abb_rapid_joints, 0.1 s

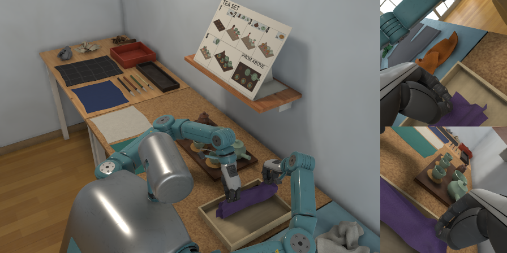R joints 114 28 -68 74 105 -77 -31, 658 -78 114, 1 6 -100, 21 98 6, 0, tips 14 48 121, 20 55 124, 3 51 124. L joints 120 18 -74 98 111 -75 -20, 486 -38 113, 1 6 -100, 22 97 6, 0, tips 17 -47 121, 21 -60 125, 4 -54 125. Torso joints 57. Base. Camera -199 -671 1098, 50 63 -59, 79 -62 1
T_ROB_R: MoveAbsJ [114.5,27.8,-68.3,73.5,105.4,-76.6,-31.4], vmax, fine, tool0;
T_ROB_R: g_MoveTo 0.0;
T_ROB_R: Set_thumb [14.3,48.4,121.0];
T_ROB_R: Set_index [20.4,55.0,123.8];
T_ROB_R: Set_middle [3.3,50.9,123.7];
T_ROB_L: MoveAbsJ [120.4,18.2,-74.5,98.2,110.5,-74.9,-20.3], vmax, fine, tool0;
T_ROB_L: g_MoveTo 0.0;
T_ROB_L: Set_thumb [16.8,-47.2,121.0];
T_ROB_L: Set_index [21.1,-59.9,124.6];
T_ROB_L: Set_middle [4.1,-53.8,124.7];
Set_torso [56.8];
Set_base [0.0,0.0,0.0];

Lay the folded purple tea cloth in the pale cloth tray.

T_ROB_R: MoveAbsJ [115.7,27.6,-70.4,73.3,105.5,-75.3,-29.7], vmax, fine, tool0;
T_ROB_R: Set_thumb [18.1,64.0,113.3];
T_ROB_R: Set_index [20.5,44.7,119.4];
T_ROB_R: Set_middle [4.5,45.2,120.6];
T_ROB_L: MoveAbsJ [120.0,19.3,-74.3,97.6,112.0,-75.4,-23.7], vmax, fine, tool0;
T_ROB_L: Set_thumb [17.6,-62.4,113.7];
T_ROB_L: Set_index [20.3,-46.8,119.4];
T_ROB_L: Set_middle [4.7,-46.0,120.8];
Set_base [-0.1,0.2,0.0];
